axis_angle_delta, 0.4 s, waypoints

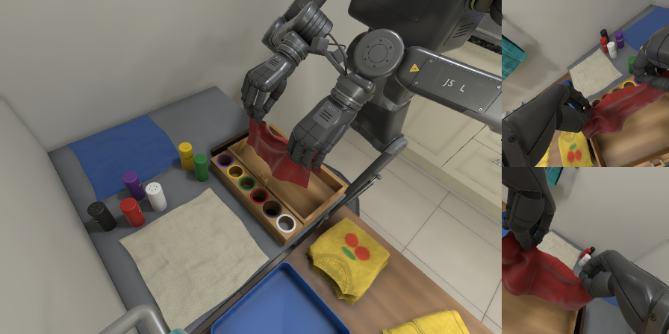R 467 46 208, 23 11 -97, 96 17 24, 0, tips 18 53 119, 23 60 126, 4 54 124, -13 53 122, -28 54 109. L 448 184 209, -13 -9 -99, -97 -18 14, 0, tips 18 -49 120, 23 -61 126, 4 -56 124, -12 -54 122, -27 -55 109. Base. Camera 755 425 608, -37 -50 -78, -86 50 8

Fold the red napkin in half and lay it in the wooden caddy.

right position: 0.0 0.0 0.0; thumb: 0.2 1.7 -1.0; index: -0.2 -1.9 -0.8; middle: 0.1 -0.6 -0.3; ring: 0.0 0.0 0.0; little: 0.0 0.0 0.0
left position: 0.0 0.0 0.0; thumb: 0.1 -2.0 -1.1; index: -0.3 2.0 -0.8; middle: 0.0 0.5 -0.2; ring: 0.0 0.0 0.0; little: 0.0 0.0 0.0
base: 0.0 0.0 0.0
